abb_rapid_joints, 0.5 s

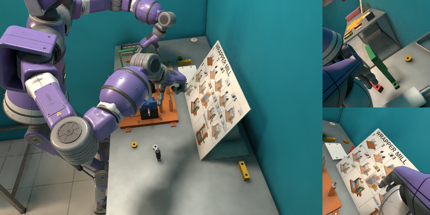R joints 89 65 -64 123 69 -65 27, 465 -179 233, -1 0 -100, 86 51 0, 72, tips 15 -12 123, 16 106 124, 6 44 74, -10 40 66. L joints 89 52 -82 89 101 -108 -137, 390 278 104, 0 0 -100, 100 6 0, 69, tips 15 -5 124, 21 -89 125, 3 -89 125, -13 -89 122. Torso joints 467. Base. Camera 408 -871 878, 1 70 -71, 99 -9 -7
T_ROB_R: MoveAbsJ [88.7,65.4,-64.3,123.5,69.0,-65.4,27.0], vmax, fine, tool0;
T_ROB_R: g_MoveTo 72.1;
T_ROB_R: Set_thumb [14.8,-12.4,122.8];
T_ROB_R: Set_index [15.5,105.8,123.7];
T_ROB_R: Set_middle [6.0,43.6,74.3];
T_ROB_R: Set_ring [-10.2,39.9,66.2];
T_ROB_L: MoveAbsJ [89.1,51.7,-81.9,89.2,100.8,-108.1,-137.1], vmax, fine, tool0;
T_ROB_L: g_MoveTo 69.0;
T_ROB_L: Set_thumb [15.2,-4.9,124.3];
T_ROB_L: Set_index [21.2,-88.6,125.2];
T_ROB_L: Set_middle [3.5,-89.1,125.4];
T_ROB_L: Set_ring [-12.6,-89.0,121.8];
Set_torso [466.9];
Set_base [0.0,0.0,0.0];

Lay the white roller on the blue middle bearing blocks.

T_ROB_R: Set_thumb [14.9,-11.7,122.6];
T_ROB_R: Set_index [15.5,105.9,123.4];
T_ROB_R: Set_middle [6.0,43.5,74.2];
T_ROB_R: Set_ring [-9.8,39.6,66.8];
T_ROB_L: MoveAbsJ [88.1,51.4,-82.7,87.4,98.4,-107.9,-140.6], vmax, fine, tool0;
T_ROB_L: g_MoveTo 67.3;
T_ROB_L: Set_thumb [15.2,-6.9,124.3];
T_ROB_L: Set_index [21.2,-86.7,125.2];
T_ROB_L: Set_middle [4.0,-87.7,125.4];
T_ROB_L: Set_ring [-12.6,-88.9,121.8];
Set_base [0.0,0.1,0.0];
